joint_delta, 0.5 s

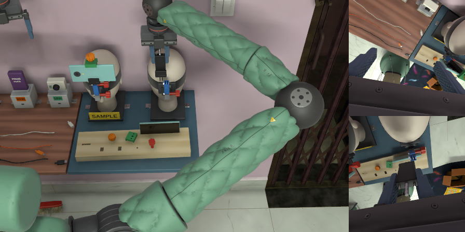R joints -26 112 44 110 -67 97 -132, 635 -492 352, 2 -1 -100, -24 -97 0, 33. L joints 122 20 -96 83 -61 98 -116, 771 -44 436, 0 0 -100, 0 -100 0, 110. Torso joints 522. Camera -385 -261 1184, 66 -18 -73, -27 -96 -1

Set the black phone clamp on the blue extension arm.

R502491491489487503482490 L500501500500500500500500
